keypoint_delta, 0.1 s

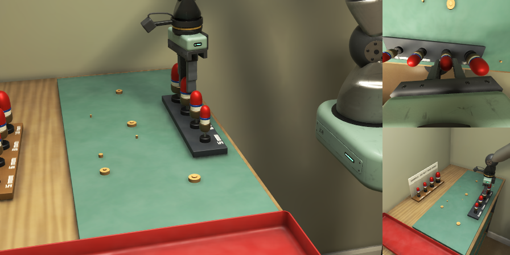R -12 476 1297, 0 100 0, -41 0 91, 31. Camera 1435, 0 41 91, 100 1 0

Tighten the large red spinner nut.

R500500500487500528513500474
